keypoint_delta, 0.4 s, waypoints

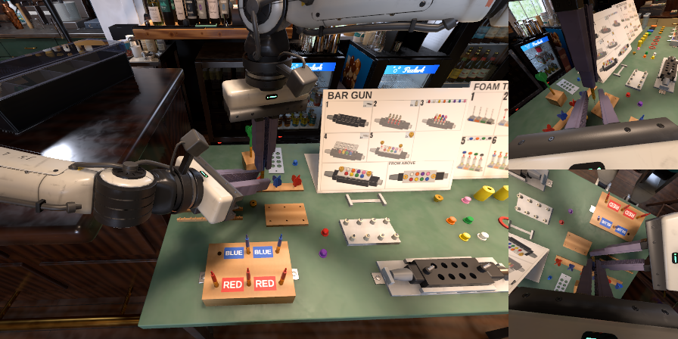R 18 286 319, 0 100 0, -95 0 -30, 6. L 9 329 311, 64 50 58, 67 0 -74, 25. Base. Camera 1351, 0 69 72, 100 0 0

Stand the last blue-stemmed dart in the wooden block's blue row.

R500500500494500498506500502 L494498494500501500500501500 B500500500
